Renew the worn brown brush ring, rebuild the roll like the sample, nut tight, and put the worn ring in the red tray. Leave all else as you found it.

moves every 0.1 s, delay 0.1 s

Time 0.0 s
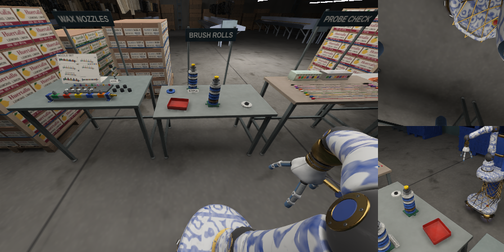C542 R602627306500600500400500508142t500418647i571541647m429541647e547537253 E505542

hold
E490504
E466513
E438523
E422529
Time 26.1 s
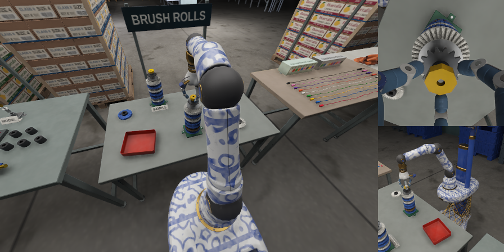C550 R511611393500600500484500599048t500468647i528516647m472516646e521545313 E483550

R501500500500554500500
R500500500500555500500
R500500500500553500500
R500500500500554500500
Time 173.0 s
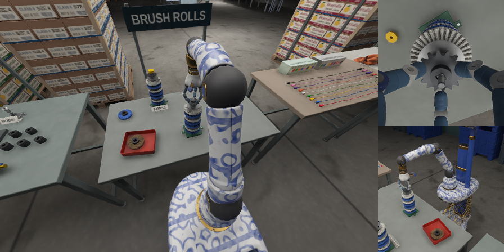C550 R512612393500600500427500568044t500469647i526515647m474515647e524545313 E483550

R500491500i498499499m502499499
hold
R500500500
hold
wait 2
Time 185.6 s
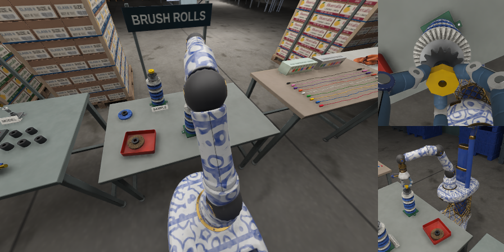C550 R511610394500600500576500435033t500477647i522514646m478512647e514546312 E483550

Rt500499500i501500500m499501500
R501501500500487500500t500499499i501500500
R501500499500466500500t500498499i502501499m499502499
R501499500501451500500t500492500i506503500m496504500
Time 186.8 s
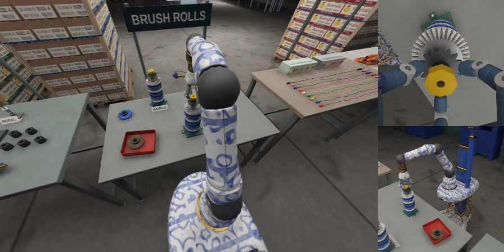C550 R511611394500600500534500594049t500468646i528517646m472516646e521545313 E483550

R500500500500446500500
R500500500500446500500
R500499500500446500500
R500499500500446500500
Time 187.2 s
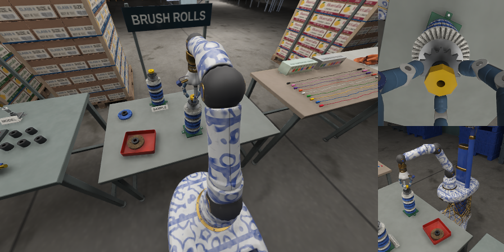C550 R512611394500600500463500593049t500468646i528517646m472516646e524545313 E483550

R500500500500446500500
R500500500500445500500
R500500500500445500500
R500500500500446500500
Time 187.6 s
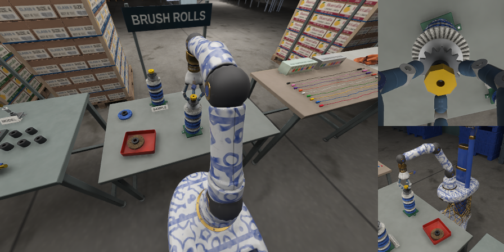C550 R511611394500600500406500535049t500468646i528517646m472516646e527545314 E483550

R500500500500446500500
R500500500500447500500
R500500500500446500500
R501500500500445500500
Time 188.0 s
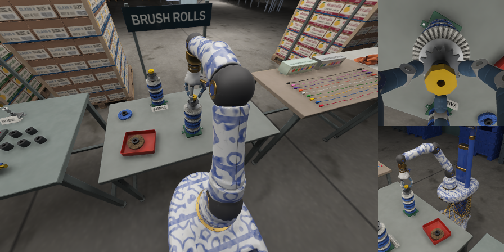C550 R511611394500600500411500454049t500468646i528517646m472516646e530545315 E483550

R500499500500447500500
R500499500501447500500
R500500499500446500500
R500500499500458500500
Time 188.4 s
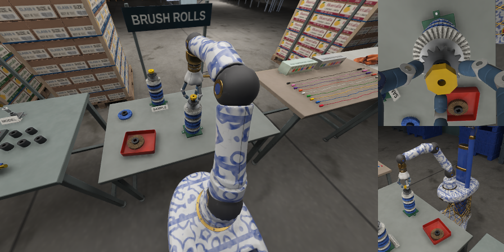C550 R511610394500600500484500401049t500468646i528517646m472516646e532545315 E483550

R500500500500480500500
hold
R500500500500500500500
hold
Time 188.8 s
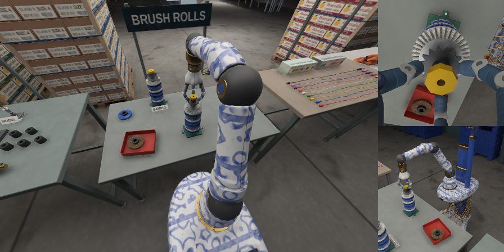C550 R511611393500600500502500400049t500468646i528517646m472516646e533546315 E483550

R500500500500502500500t500505500i496498500m505498500
R501500500500505500500t500511500i491495500m509495500
R500500500500505500500t500512500i491494500m510494500
Rt500505500i491495500m506497500
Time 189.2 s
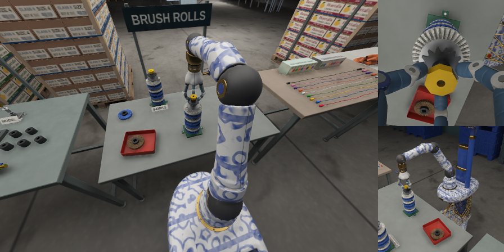C550 R511611394500600500496500400034t500475648i522513647m478513647e533546315 E483550

R500500500500513500500t500503498i497498499m504497498
R500501500500534500500t500510495i489494494m512493493
R500501500500549500500t500516492i483491490m518489489
R500500500500554500500t500513494i485492492m515491492
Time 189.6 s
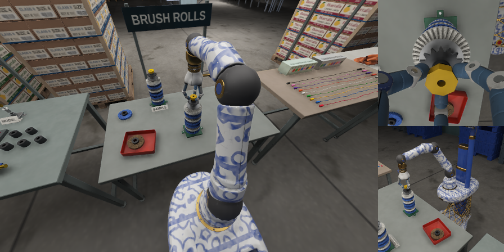C550 R511611394500600500444500417032t500476646i521512646m479512646e531545315 E483550

R500500499500555500500t500514494i484491492m516490492
R500500499500554500500t500515493i482490490m518489490
R500500499500554500500t500517493i481490490m519488490
R500501500500554501500
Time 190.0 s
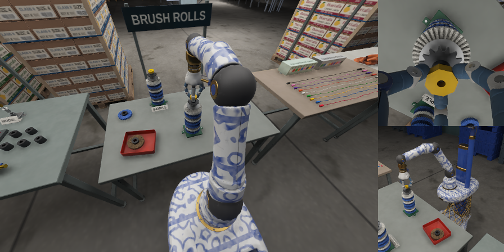C550 R511611394500600500403500475032t500476646i521512645m479512646e528545314 E483550

R500501500500554501500
R500501499500554500500
R500501500500555500500
R499501500499554500500
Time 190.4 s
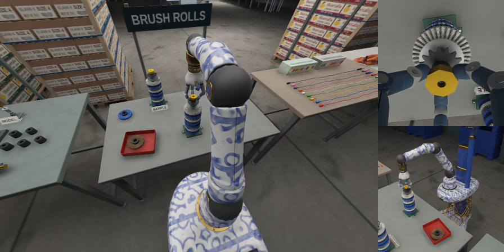C550 R512611394500600500422500563032t500476646i521512645m479512646e526545313 E483550

R499501500499554500500
R499501500500555500500
R499501500501555500500
R499501500500554500500
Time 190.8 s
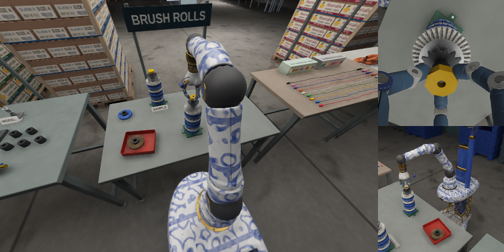C550 R512611394501600500485500599032t500476646i521512645m479512646e523545313 E483550

R500500500500554501500
R500500501500554500500
R500501501500554500500
R500501501500554500500
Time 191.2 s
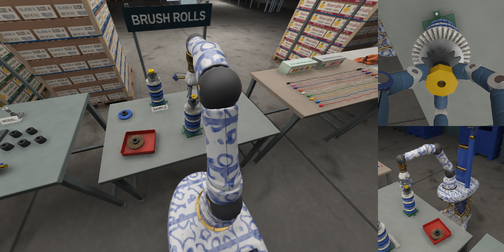C550 R512611394500600499570500571032t500476646i521512645m479512646e521545313 E483550

R500500500500554500500
R500501500500554500500
R500501501501555500500
R500501501500554499500
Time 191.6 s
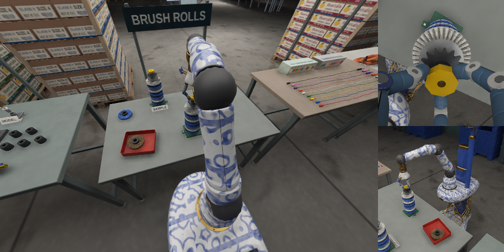C550 R511611394500600500600500496032t500476646i521512645m479512646e518545313 E483550

R500501500500554500500
R500501500500554500500
R500501500500541500500
R501501500500520500500
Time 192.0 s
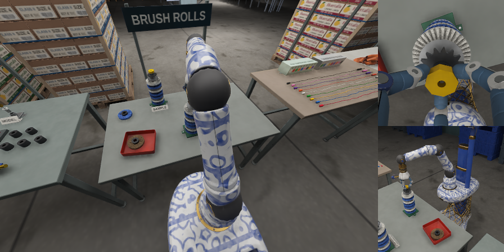C550 R511611393500600500577500436032t500476646i521512645m479512646e515546312 E483550

R501501500
hold
hold
R501500500500497500500t500508497i490494496m510494496
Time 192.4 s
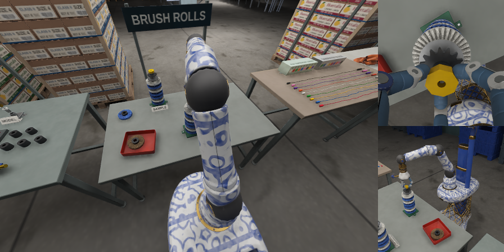C550 R511611394500600500574500433032t500476646i521512645m479512646e515546312 E483550

R501498500500494500500t500501500i499500500m501500500
Rt500499500i501500500m500501500
R500499500500495500500t500499500i502500500m500501500
R500499500500476499500t500498499i502500499m499501499
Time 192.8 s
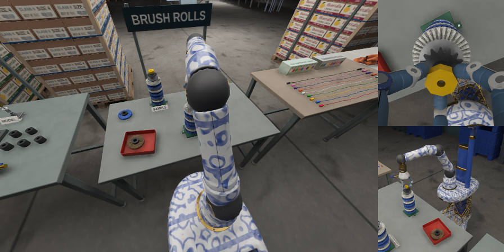C550 R511611393500600500579500438036t500474647i522514646m477512646e515546312 E483550

R500500500500456499500t500498499i502501499m499502499
R500500500500447500500t500495500i505503500m496503500
R500500500500446500500t500495501i505503501
R501500500500446500500i503501501
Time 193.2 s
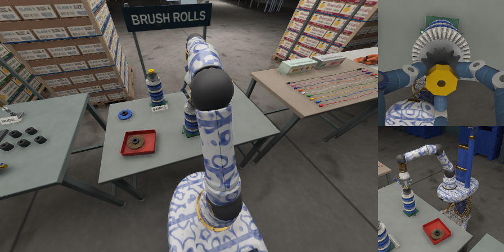C550 R511611394500600500598500518046t500469646i527516646m473515646e518545312 E483550

R500500500500446500500
R500499500500445500500
R500499500500445500500
R500500500500446500500
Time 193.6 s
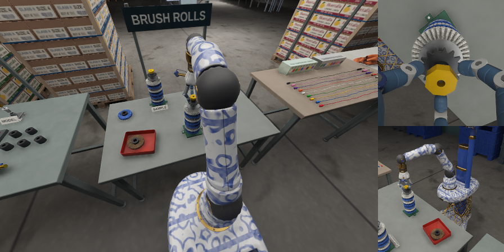C550 R512611394500600500553500585047t500468647i528516646m472516646e521545313 E483550

R500500500500446500500
R500500500500446500500
R500500500500447500500
R500500500500446500500
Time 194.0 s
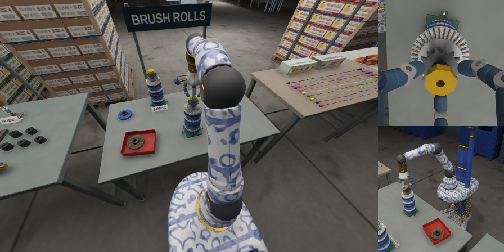C550 R511611394500600500473500596047t500468647i528516646m472516646e524545313 E483550

R500499500500446500500
R500500500500446499500
R500500500500446499500
R500500500500446500500
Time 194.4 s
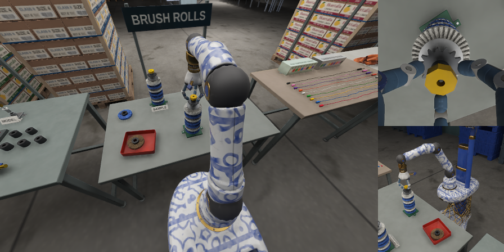C550 R511611394500600500416500554047t500468647i528516646m472516646e526545313 E483550

R501500500500446500500
R500500500500446500500
R500499500500445500500
R500499500500446500500
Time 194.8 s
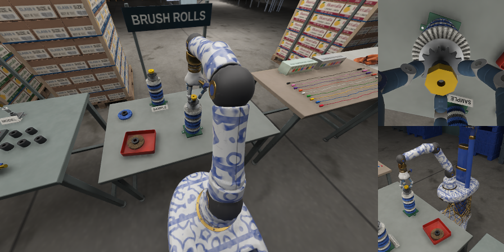C550 R511611394500600500407500463047t500468647i528516646m472516646e529545314 E483550

R500500500500446500500
R500500500500447500500
R500500500500446500500
R500500500501446500500
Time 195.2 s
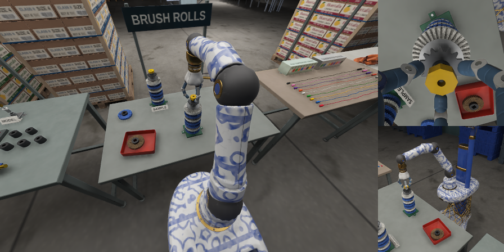C550 R511611394500600499455499411047t500468647i528516646m472516646e532546315 E483550

R500500500501449500500
R500499499500469500500
hold
R500500500500499500500
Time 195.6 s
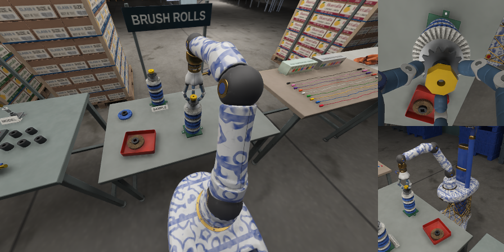C550 R511611393500600500502500400047t500468647i528516646m472516646e534546315 E483550

hold
Rt500503500i498499500m502499500
R500500500500503500500t500509500i493496500m507496500
R500500500500505500500t500512500i490495500m510495500
R500500500500504500500t500506500i490495500m510495500
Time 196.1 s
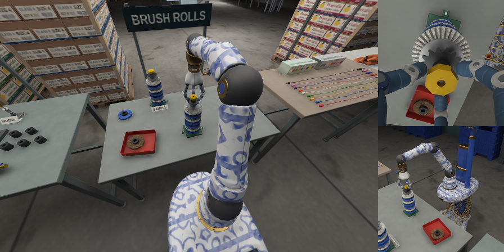C550 R511611394500600500498500400035t500475647i523513647m478513647e533546315 E483550

R500500500500505500500t500504498i497499499m503498499
R500500499500523500500t500510495i489494494m510494494
R500501500500544500500t500517492i481490489m518489489
R500500500500552500500i482490490m517490490
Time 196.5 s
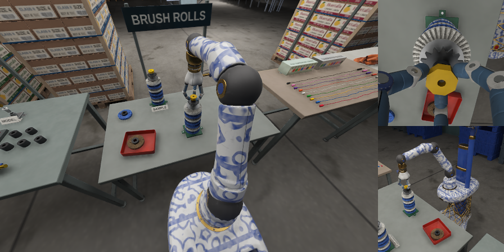C550 R511611394500600500463500407032t500476647i522512646m479512646e532545315 E483550

R500500499500554500500t500517492i481489489m518489490
R500500499500555500500
R500500499500554500500i481489490
R500500499499555500500
